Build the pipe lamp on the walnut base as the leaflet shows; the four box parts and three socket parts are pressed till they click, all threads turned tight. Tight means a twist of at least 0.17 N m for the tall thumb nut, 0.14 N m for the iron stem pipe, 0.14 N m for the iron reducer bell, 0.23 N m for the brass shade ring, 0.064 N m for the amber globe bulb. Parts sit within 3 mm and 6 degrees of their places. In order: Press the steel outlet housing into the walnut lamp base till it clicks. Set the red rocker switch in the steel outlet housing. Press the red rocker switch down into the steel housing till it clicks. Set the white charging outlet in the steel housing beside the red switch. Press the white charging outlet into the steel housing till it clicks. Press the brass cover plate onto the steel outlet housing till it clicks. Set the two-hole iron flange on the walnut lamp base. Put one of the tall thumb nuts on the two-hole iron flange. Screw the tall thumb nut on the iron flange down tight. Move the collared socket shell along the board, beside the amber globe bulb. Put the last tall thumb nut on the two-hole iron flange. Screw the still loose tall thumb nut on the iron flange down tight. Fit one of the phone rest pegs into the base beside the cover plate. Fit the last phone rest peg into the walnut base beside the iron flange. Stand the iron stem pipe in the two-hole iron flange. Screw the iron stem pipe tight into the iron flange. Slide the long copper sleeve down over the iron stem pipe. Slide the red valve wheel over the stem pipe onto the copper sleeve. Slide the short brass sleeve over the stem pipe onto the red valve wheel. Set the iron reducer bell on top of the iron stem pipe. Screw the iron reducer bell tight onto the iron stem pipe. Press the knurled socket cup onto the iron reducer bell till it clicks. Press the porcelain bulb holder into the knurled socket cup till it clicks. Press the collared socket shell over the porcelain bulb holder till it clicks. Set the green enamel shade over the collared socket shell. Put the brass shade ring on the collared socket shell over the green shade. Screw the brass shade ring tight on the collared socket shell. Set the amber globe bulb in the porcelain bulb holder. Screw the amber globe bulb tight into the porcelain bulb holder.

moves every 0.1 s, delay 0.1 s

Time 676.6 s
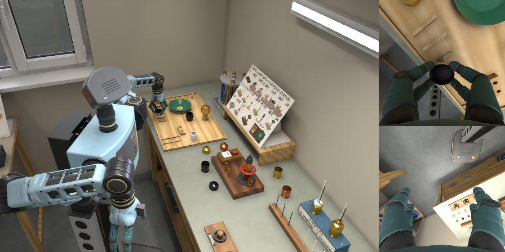C536 R461687380500600500519500598112t519434631i519566631m481566631r481434631e388653382 L457771656500600501596500472026t519521630i519479630m481478630r481523631e407697601

L550475439e498491500
L552478436
L553480435
L553481435e517497510
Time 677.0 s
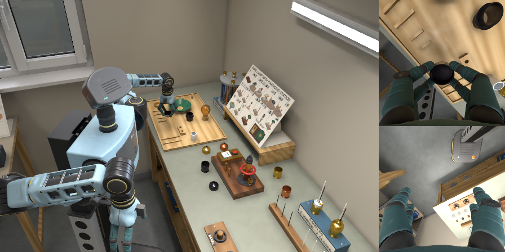C536 R461687380500600500519500598112t519434631i519566631m481566631r481434631e388653382 L472764638500600501596501472026t519521630i519479630m481478630r481523631e406694601

L553482435e525499513
L553481435e532501515
L553482435e539502517
L553481435e545503516
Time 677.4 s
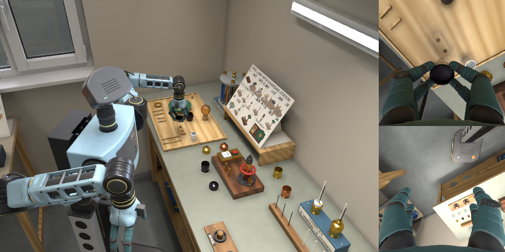C536 R461687380500600500519500598112t519434631i519566631m481566631r481434631e388653382 L489758617500600501596501472026t519521630i519479630m481478630r481523631e413693605

L553481436
L553481435
L553481435
L553482435
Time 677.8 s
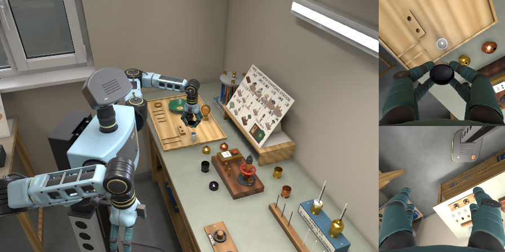C536 R462687380500600500520500598112t519434631i519566631m481566631r481434631e388653382 L507752596499600501596501472026t519521630i519479630m481478630r481523631e430693610

L552482436
L552481436
L552481436
L552481435e575499476
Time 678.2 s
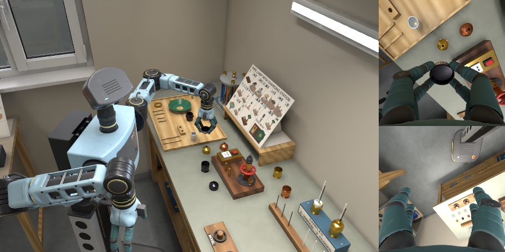C536 R462687380500600500519500598112t519434631i519566631m481566631r481434631e388653382 L525746575499600501596501472026t519521630i519479630m481478630r481523631e454694611

Re499497500 L552481435e573496469
L552480436e569492461
L551481437e565492455
L550480437
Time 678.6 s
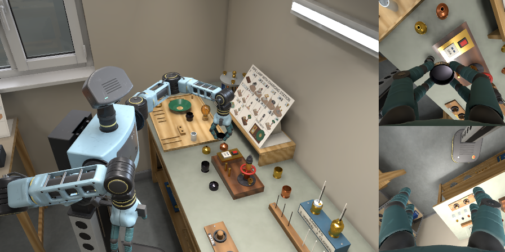C536 R462687380500600500519500598112t519434631i519566631m481566631r481434631e388653382 L545739552499600500596501472026t519521630i519479630m481478630r481523631e485692598

L549481439
L546482443t499489497i501521492m501521492r501478491
L542484449
L536487455
